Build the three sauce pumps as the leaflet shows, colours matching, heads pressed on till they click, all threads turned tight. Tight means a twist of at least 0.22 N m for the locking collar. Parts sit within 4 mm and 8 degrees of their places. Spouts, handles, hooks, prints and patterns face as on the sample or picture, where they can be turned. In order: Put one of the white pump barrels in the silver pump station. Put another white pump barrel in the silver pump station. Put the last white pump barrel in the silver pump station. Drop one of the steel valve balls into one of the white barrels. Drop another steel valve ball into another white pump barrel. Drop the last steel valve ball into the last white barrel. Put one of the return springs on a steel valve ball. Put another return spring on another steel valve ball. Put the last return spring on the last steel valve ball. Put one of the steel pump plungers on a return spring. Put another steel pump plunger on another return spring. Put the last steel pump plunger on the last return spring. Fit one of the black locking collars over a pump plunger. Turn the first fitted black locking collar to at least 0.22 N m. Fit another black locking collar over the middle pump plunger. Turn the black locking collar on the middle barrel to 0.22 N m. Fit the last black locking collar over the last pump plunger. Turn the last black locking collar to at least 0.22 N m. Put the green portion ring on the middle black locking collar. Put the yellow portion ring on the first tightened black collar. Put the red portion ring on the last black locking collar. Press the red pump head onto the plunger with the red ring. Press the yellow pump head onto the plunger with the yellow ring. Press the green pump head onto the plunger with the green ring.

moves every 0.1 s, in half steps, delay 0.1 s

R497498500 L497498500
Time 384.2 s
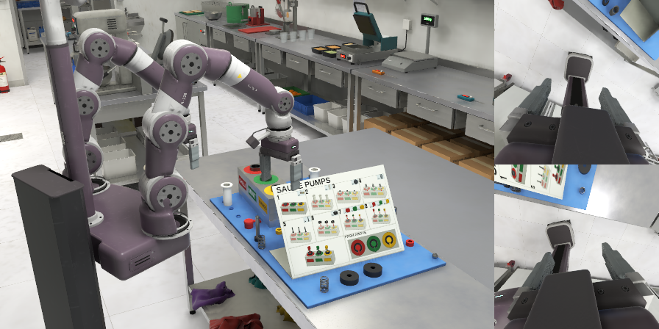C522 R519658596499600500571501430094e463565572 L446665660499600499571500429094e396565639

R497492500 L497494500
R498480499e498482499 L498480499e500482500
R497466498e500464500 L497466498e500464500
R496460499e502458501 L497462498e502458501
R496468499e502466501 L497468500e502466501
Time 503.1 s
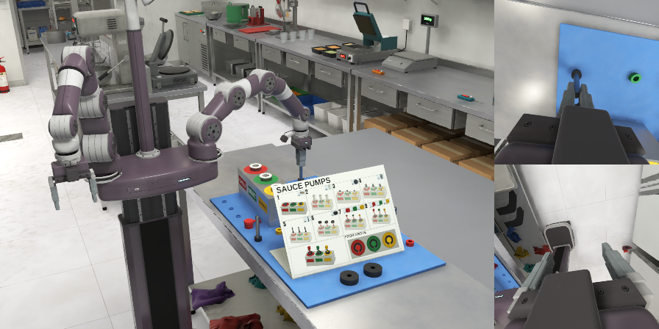C522 R373674613500600501408501461094e372582672 L555731810500600500535500406012e514628776

L464432442
L457434431
L453436431
L451438432
L447440432
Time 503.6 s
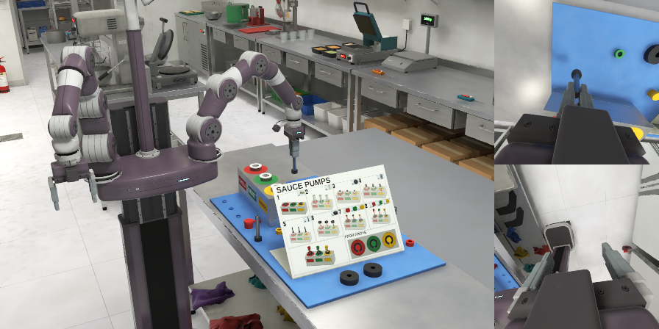C522 R373675613500600501408500461094e372582672 L545714795501600501535500406012e505607765

L445440434
L443440432
L441444431
L439452429
L439462429
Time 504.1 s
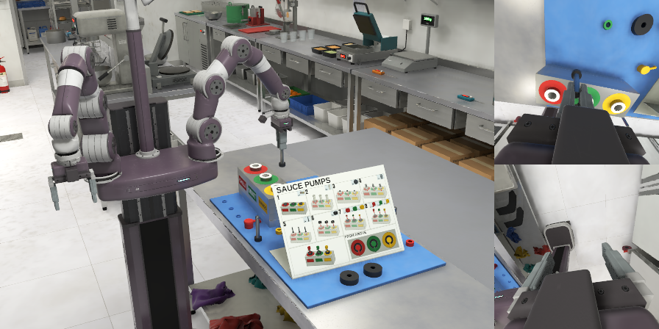C522 R373674613500600501408500461094e372581672 L531698777501600501535500407012e489591750

L441484431
L445506436
L459516451
L473514469
L488508485
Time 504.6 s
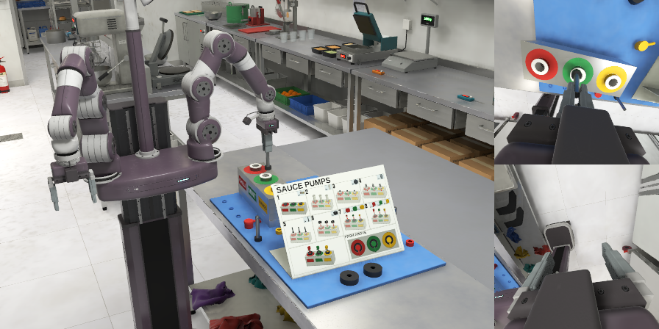C522 R373675612500600501408501461094e372582672 L516695760500600501535500407012e476585739

hold
hold
hold
hold
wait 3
L498510502
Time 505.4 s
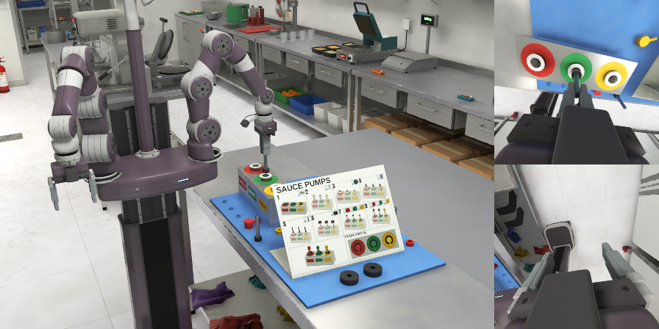C522 R373675613500600501408501461094e372582672 L515696758500600500535500406012e476585739

L496520502
L496522502
L498520502
L498526500
L498536500
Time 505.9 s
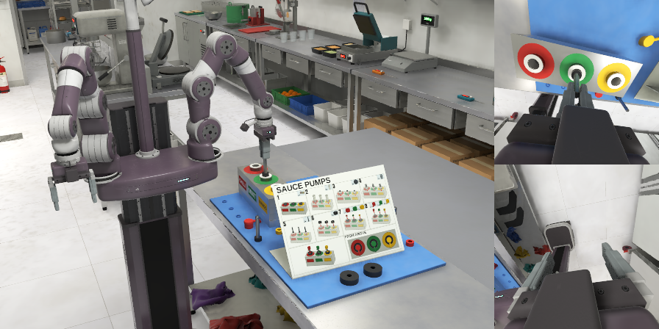C522 R373674613500600501408501461094e372582672 L514701758500600500535500406012e479587740

L498540500
L500534500
L498522500
L498508500
hold
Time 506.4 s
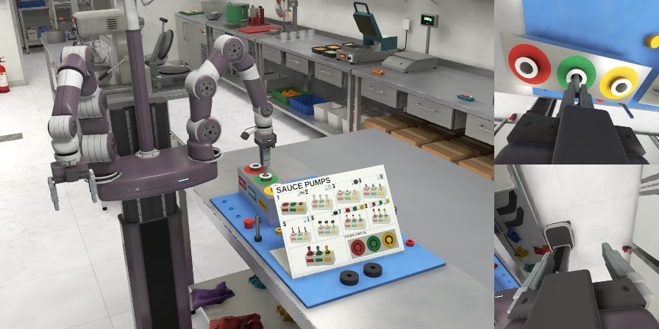C522 R373675613500600501408501461094e372582672 L514709758500600500535500406012e485590743

hold
L500500500500500500517
L500494500
L500480500
L498464496
